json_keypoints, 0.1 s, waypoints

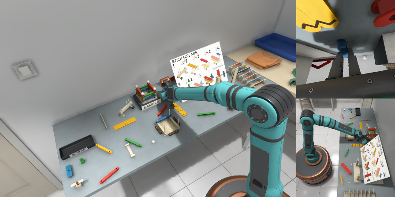R 807 -290 21, 61 -47 -64, 52 84 -12, 12. Base. Camera 214 519 902, 51 -53 -67, -77 -63 -9
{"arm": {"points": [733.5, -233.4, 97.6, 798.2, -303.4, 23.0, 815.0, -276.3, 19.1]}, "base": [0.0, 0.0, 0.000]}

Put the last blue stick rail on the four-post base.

{"arm": {"points": [733.0, -233.0, 97.4, 800.8, -298.0, 22.0, 811.4, -280.9, 19.6]}, "base": [0.2, 0.1, 0.000]}
